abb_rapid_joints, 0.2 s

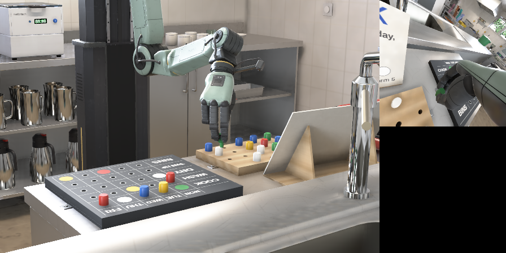R joints -8 2 108 -31 -90 53, 553 -29 83, -1 1 -100, 63 -78 -1, 12, tips 20 41 148, 31 71 150, 9 71 149, -13 50 68. Torso joints 784. Camera 1855 -1032 511, -80 55 -24, 57 82 1
MoveAbsJ [-7.9,2.3,108.3,-30.6,-90.0,53.5], vmax, fine, tool0;
g_MoveTo 11.7;
Set_thumb [19.7,40.5,148.2];
Set_index [31.1,71.4,149.8];
Set_middle [8.6,71.2,149.5];
Set_ring [-13.4,50.5,67.8];
Set_torso [784.4];

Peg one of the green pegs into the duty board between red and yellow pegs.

MoveAbsJ [-0.4,3.3,106.9,-28.5,-86.2,48.3], vmax, fine, tool0;
g_MoveTo 0.3;
Set_thumb [21.6,61.2,140.6];
Set_index [28.7,59.9,145.8];
Set_middle [7.6,61.0,144.8];
Set_ring [-13.4,52.3,67.1];
